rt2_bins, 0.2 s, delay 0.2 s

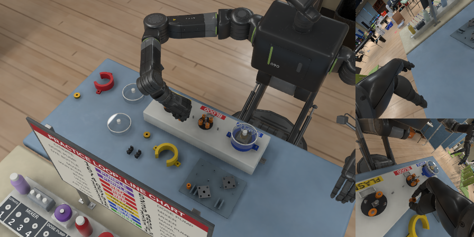R 448 -259 113, 1 0 -100, -44 90 0, 4, tips 15 33 124, 16 59 125, 7 44 66, -10 41 58, -22 41 53. L 439 327 180, 0 0 -100, -100 0 0, 96, tips 15 12 123, 21 -106 124, 4 -106 125, -13 -107 122, -28 -104 102. Base. Camera 1130 148 1200, -50 -31 -81, -53 85 0

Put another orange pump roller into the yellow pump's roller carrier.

0 121 116 124 128 130 141 254 128 128 128 128 128 128 128 128 128 128 128 128 128 128 128 128 128 128 128 128 128 0 128 128 128 128 128 128 128 128 128 128 128 128 128 128 128 128 128 128
